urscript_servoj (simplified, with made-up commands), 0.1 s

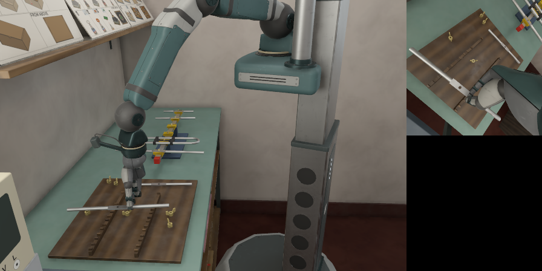R joints -69 70 74 36 134, 270 570 117, -25 55 -80, 34 -72 -61, 0, tips 15 37 124, 16 57 125, 7 45 63. Torso joints 792. Base. Camera -258 1147 623, 43 -82 -39, -89 -46 -3
servoj([-1.1956, 1.2241, 1.2856, 0.6244, 2.3343])
rq_move(255)
set_thumb([0.015, 0.037, 0.124])
set_index([0.016, 0.057, 0.125])
set_middle([0.007, 0.045, 0.063])
set_torso([0.792])
set_base([0.000, 0.000, 0.0000])

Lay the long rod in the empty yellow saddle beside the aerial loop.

servoj([-1.1061, 1.1234, 1.5222, 0.4887, 2.2012])
set_thumb([0.016, 0.046, 0.121])
set_index([0.018, 0.049, 0.122])
set_middle([0.007, 0.045, 0.062])
